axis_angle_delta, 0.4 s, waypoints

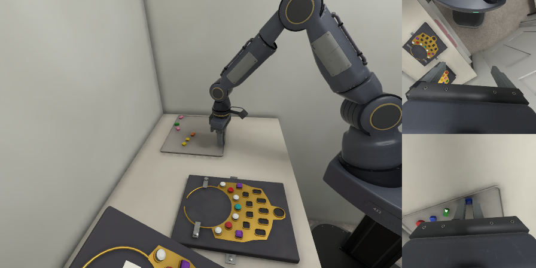R 252 -590 23, 0 0 -100, 90 43 0, 15. L 376 31 467, 0 0 -100, 0 100 0, 110. Base. Camera 722 -117 518, -50 -65 -57, -77 64 -5

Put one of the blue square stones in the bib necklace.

right position: 0.1 0.1 0.9; rotation: -0.78 -0.62 0.02 0.1; gripper: 0.0
left position: 0.0 0.0 0.0; rotation: -0.71 -0.70 -0.03 0.1
base: 0.0 0.0 0.1
